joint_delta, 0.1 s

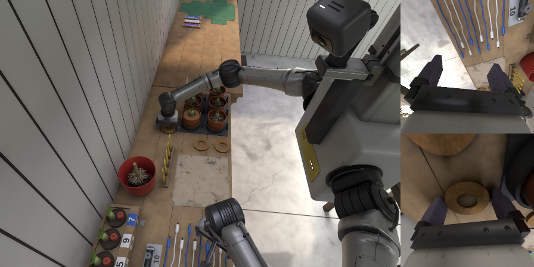R joints 69 36 -93 59 83 -68 -65, 626 -328 15, 0 0 -100, -100 0 0, 94. L joints 119 64 -125 132 94 -75 -56, 379 288 249, 0 0 -100, 87 -50 0, 94. Torso joints 509. Base. Camera 449 498 956, 1 -65 -76, -100 -8 6

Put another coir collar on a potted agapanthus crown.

R501501500501500499501497 B500500500
